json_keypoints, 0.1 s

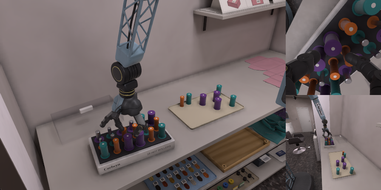R 639 364 150, 5 4 -100, 87 49 6, 46, tips 0 -37 176, 30 112 167, 0 33 178, -30 112 167. Camera -17 663 750, 74 -43 -52, -53 -85 -5
{"arm": {"points": [632.9, 359.7, 269.5, 610.4, 347.7, 147.6, 668.0, 380.6, 151.9], "thumb": [0.0, -36.8, 175.8], "index": [30.3, 112.0, 167.1], "middle": [0.0, 33.0, 177.8], "ring": [-30.3, 111.9, 167.2]}}

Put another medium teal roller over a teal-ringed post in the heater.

{"arm": {"points": [646.2, 320.4, 282.2, 627.3, 310.6, 160.7, 677.2, 338.8, 164.3], "thumb": [0.0, -33.4, 174.8], "index": [30.3, 124.2, 157.7], "middle": [0.0, 29.1, 177.8], "ring": [-30.3, 123.8, 157.5]}}
